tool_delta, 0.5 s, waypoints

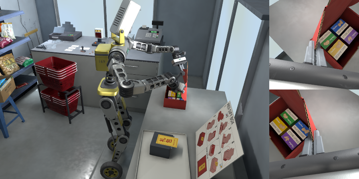R 336 772 1347, 55 70 44, 68 -8 -73, 2. L 400 771 1652, 32 71 -63, -92 8 -38, 2. Base. Camera 1801, 1 49 87, 100 -1 0

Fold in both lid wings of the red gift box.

R506468507453499552498 L508532506547500447498 B500500500
